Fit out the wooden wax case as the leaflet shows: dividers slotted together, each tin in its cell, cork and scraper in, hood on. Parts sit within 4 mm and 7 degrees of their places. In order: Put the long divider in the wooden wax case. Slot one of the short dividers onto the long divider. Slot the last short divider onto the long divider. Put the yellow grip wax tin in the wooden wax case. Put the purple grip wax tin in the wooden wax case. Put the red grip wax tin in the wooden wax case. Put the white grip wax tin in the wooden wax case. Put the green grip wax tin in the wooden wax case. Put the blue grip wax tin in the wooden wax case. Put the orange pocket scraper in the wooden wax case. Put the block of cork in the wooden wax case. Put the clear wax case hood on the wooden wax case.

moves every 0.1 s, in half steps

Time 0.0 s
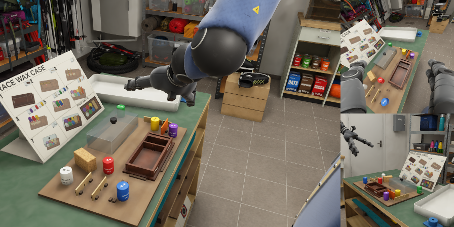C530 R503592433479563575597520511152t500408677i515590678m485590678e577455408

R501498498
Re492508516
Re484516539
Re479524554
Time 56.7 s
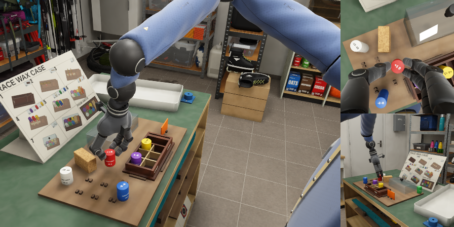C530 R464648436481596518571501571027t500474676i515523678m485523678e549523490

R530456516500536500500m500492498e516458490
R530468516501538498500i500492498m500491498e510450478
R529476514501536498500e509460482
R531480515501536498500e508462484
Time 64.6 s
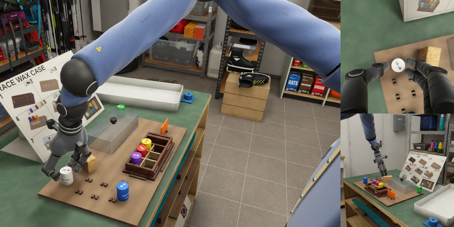C530 R432657420478597514557502582042t500468676i515531678m485532679e530519461

R497500501
Rt500504500i500495500m500494500
Rt500504500i500495500m500495500
Rt500504500i500495500m500495500
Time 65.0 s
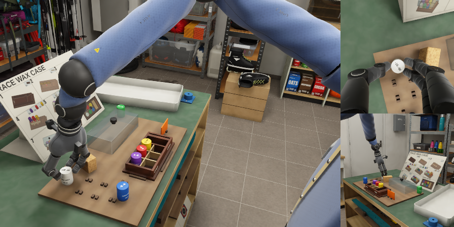C530 R432657421478596515558501582031t500472676i515526678m485526678e529519460

R501494498t500504500i500495500m500495500
R503476499t500501500i500499500m500499500
R506456501500498500500t500506498i500496498m500496498
R529440505500496500500t500510496i500493497m500493497
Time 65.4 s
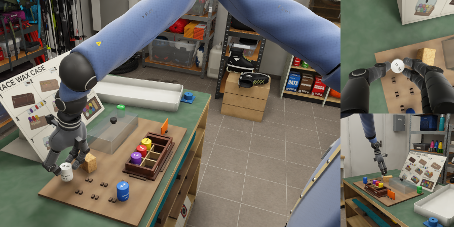C530 R433652421478596515557501582028t500473676i515524678m485524678e531516460

R557436511500494500500t500512496i500491497m500491497e545446530
R576444518500490500500
R587456521501488498500
R593468524499488497500
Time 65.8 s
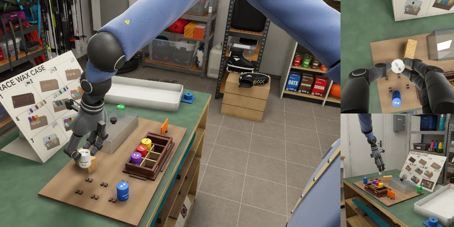C530 R446642424477596514552501585026t500475676i515524678m485523678e543505469

R595474523499488497500
R597478524499488497500
R596484521499488497500e564472548
R596488521501488498500
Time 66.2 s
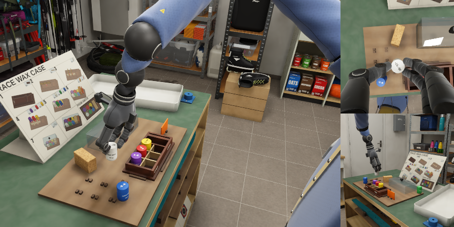C530 R469637430476596511543501590026t500475676i515524678m485523678e557497480

R598490522502488496500
R597496524500488496500
R595502523499488497500
R584510520501490498500
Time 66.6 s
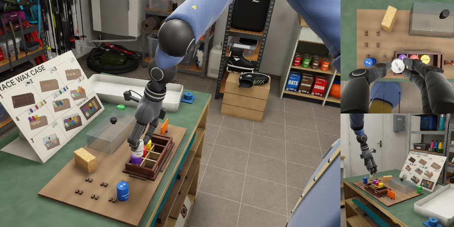C530 R487637435476597509536500593026t500475676i515524678m485523678e571494491

R564514515501492498500e535504530
R533512505
R512504499
hold
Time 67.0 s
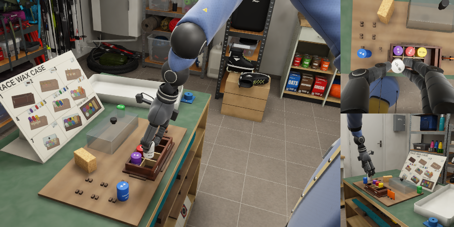C530 R495640437476597508533500595026t500475676i515524678m485523678e576494495

hold
R499514497499500497500
R499532497500500496500
R499540497
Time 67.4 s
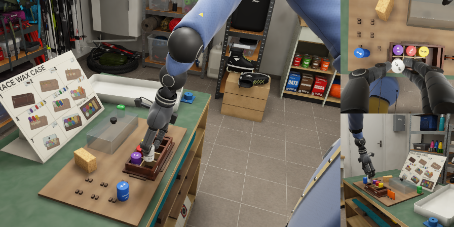C530 R495644437478597508533500595026t500475676i515524678m485523678e574497495

R499534497501500498500
R501526498
R502522496e489518504
R502524496e488518503
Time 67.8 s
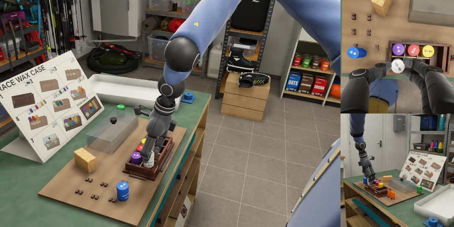C530 R495651437478597508533499595026t500475676i515524678m485523678e570501495

R501528498e486524507
R501524498e488522507
R499518497e492516507
R499508497
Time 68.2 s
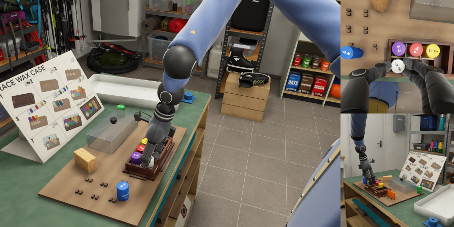C530 R495656437478597508533499595026t500475676i515524678m485523678e567504496

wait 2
Rt500508498i500493498m500494498
R502498496t500503499i500498499m500498499
R502496496t500499500i500501500m500501500
Rt500498500i500502500m500502500
Rt500497500i500503500m500503500
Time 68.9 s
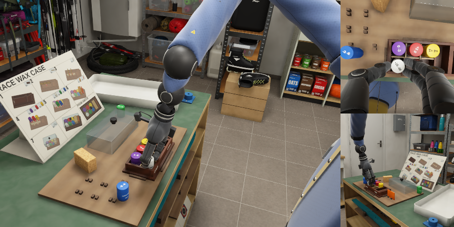C530 R495655437478597508533499595029t500473676i515525678m485525678e567504496

R499494497
R499478497
R500460500501500503500i500501500m500502500
R495458515505504513500t500499500i500501500
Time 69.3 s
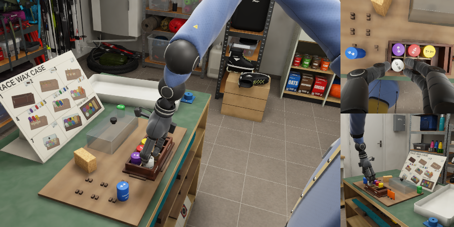C530 R495652437478597508533499595034t500471676i515528678m485527678e569502496

R489466532510508525500
R482476553512514530500i500501500m500501500e529492514
R471482570511520529500e528500520
R464484585507522528500e535520539
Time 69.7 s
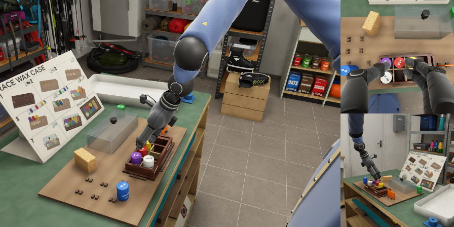C530 R491646448461590518542500591036t500470676i515528678m485528678e576499498

R462486595505524527500e543556569
R459490600502524523500e547566573
R458494602499524517500e543552558
R457494601496524514500e538538542
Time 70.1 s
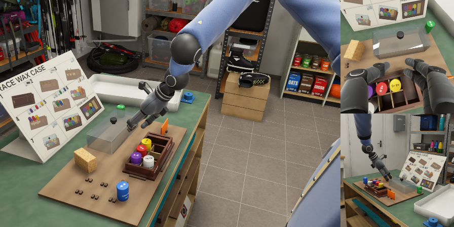C530 R482644470452584526556507583036t500470676i515529678m485529678e585509511

R456494599493526510500e534530536
R457496601491526505500e532554544
R456498603489524499500e530570549
R457502606486524493500e514560535
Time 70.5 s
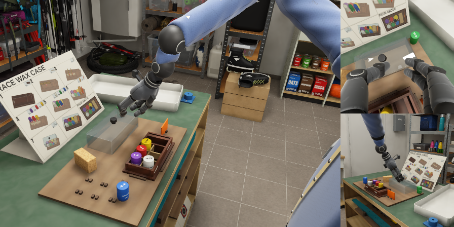C530 R472644494455585529571514569036t500470676i515529678m485529678e591519519

R457502601485524491500e496534514
R455500596484524486500e474524499
R456502592483524481500e455522488
R459506582482520476500
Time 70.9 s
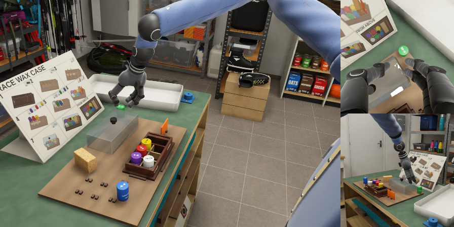C530 R464645513469592524582514555036t500470676i515529678m485529678e587524519

R466512572484518473500
R474514554488514474500
R482516534490510475500
R493510514
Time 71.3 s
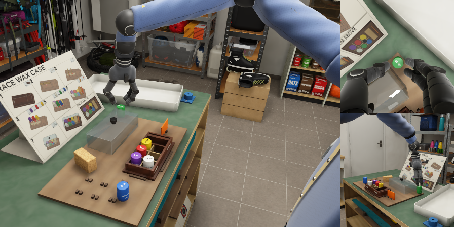C530 R458650526491598515589502545036t500470676i515529678m485529678e572529513

R497500501
R503496499503500499500
hold
R499498497500500500500
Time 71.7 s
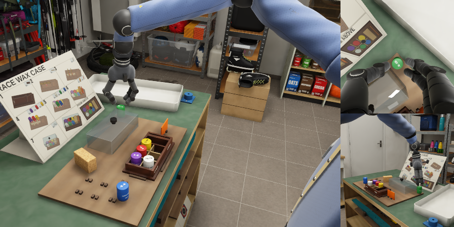C530 R459650526491598516589501545036t500470676i515529678m485529678e569529511

R500502496t500497500i500503500m500503500
R502516496
R502530496
R500532496
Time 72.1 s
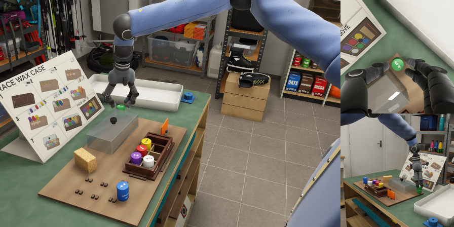C530 R459654526491598515589501545041t500468676i515531678m485531678e569531512

R501524494
R502512492
hold
hold
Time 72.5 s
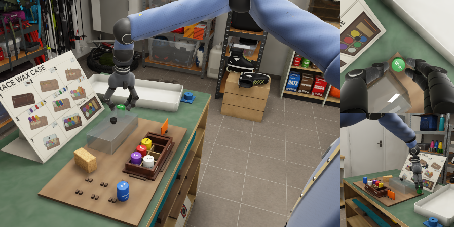C530 R459657525491598515589501545042t500467676i515532678m485531678e569533512

hold
R499498502t500503500i500496500m500496500
R500498504501502498500t500504500i500495500m500495500
Ri500495500
Rt500504500i500495500m500495500
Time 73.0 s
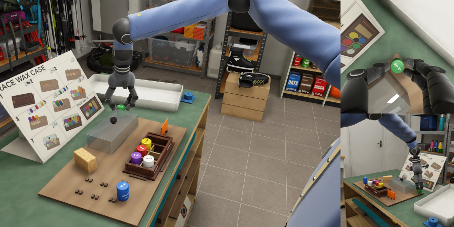C530 R459657526492598516590500544034t500471676i515527678m485527678e568534512

Rt500504500i500495500m500495500
Ri500495500m500495500
Rt500499500i500495500m500495500
R499492497t500502499i500498499m500498499
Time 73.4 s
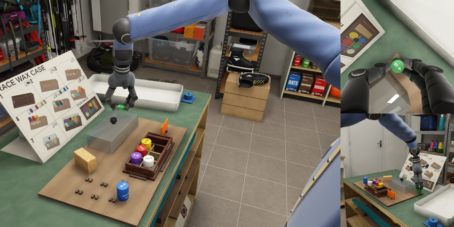C530 R459657526492598516590500544029t500472677i515523678m485523678e568534512

R500472496t500507498i500496498m500496498
R502444492t500513496i500494497m500494497
R510418478i500493498m500493498
R521404461i500492498m500492498e522444491
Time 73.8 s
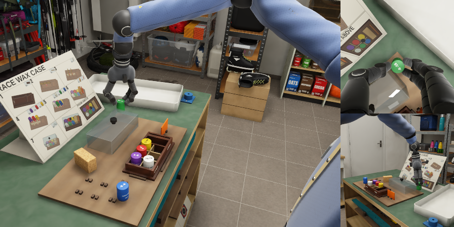C530 R459648524492598516590500544026t500474676i515523678m485523678e570528511

R530410441e526444492
R538422425e527452495
R543440414e526462497
R545452409e522466495
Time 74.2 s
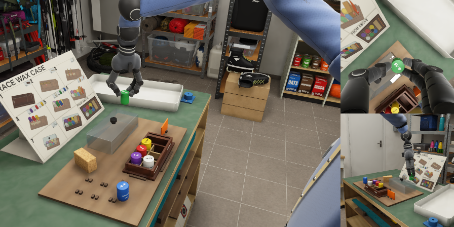C530 R465633513491598516590501544026t500474676i515523678m485523678e578516510

R548464403e520472496
R550470400497500496500e515476496
R551478396e511482496
R551484396e506480492
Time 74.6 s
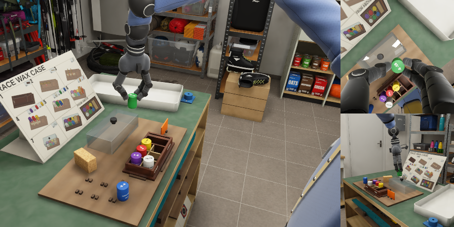C530 R477625490492598516590500544026t500474676i515523678m485523678e582509509

R551494396e502460477
R551500396e498460472
R551508396e492480481
R550518398e486500491
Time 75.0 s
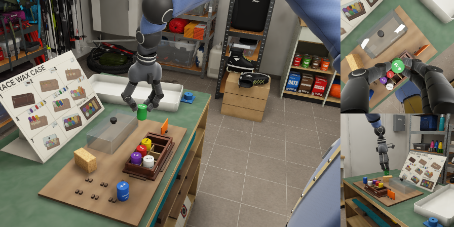C530 R487625469492598516590500544026t500474676i515523678m485523678e582502505

R548530403e476508491
R546542407e467516491
R538554425e463528494
R525560448
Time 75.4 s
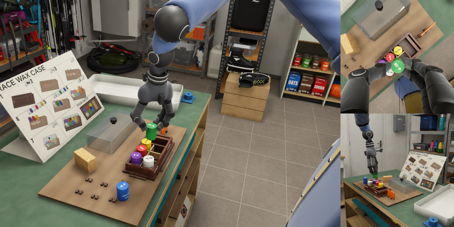C530 R496632452492598516590500544026t500474676i515523678m485523678e576503502

R513542473
hold
R502498496498500499500
hold
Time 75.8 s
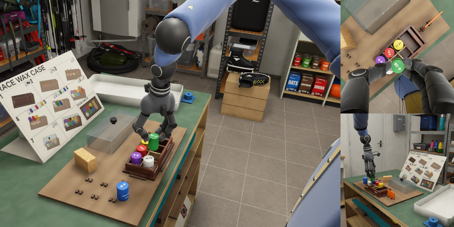C530 R498639448493599515590500544026t500474676i515523678m485523678e573507502

R502500496
R501516498
R501532498
R501536498
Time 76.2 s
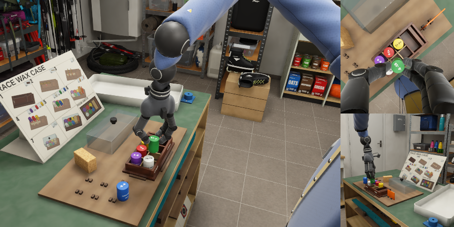C530 R498643448493599514590500544026t500474676i515523678m485523678e572509503

R501530498
R501524498500500500500
R500524496
R500526496e488518501
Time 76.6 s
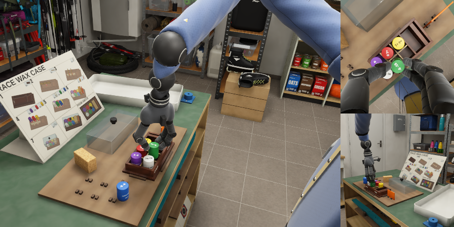C530 R498649448493599514590500544026t500474676i515523678m485523678e570514504

R501528498
R501524498
R501516498
R500506496
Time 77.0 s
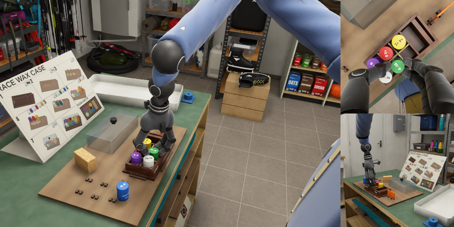C530 R498655448493599514590500544026t500474676i515523678m485523678e568517504

hold
hold
R501498498
hold
hold
